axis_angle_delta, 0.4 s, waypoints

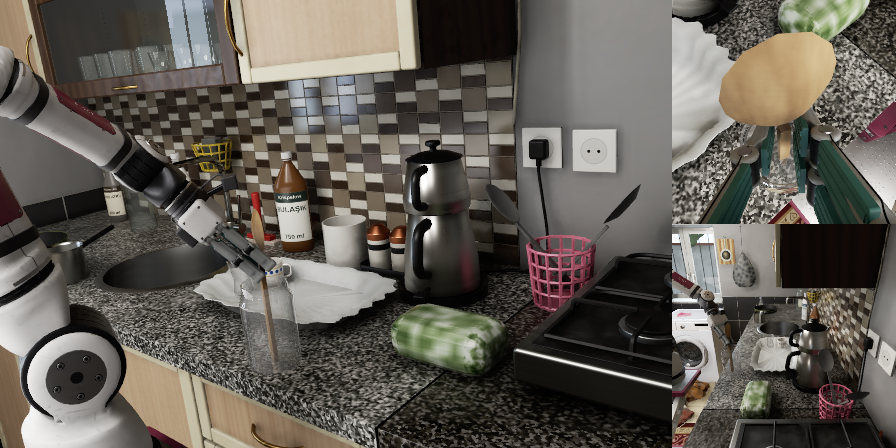R 313 -344 183, -42 -49 -77, -75 66 0, 15. Camera -445 275 495, 66 -71 -26, -75 -66 -11

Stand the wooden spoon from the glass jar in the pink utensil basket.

position: 0.0 0.1 15.6; rotation: -0.89 -0.40 -0.23 0.1; gripper: 0.0
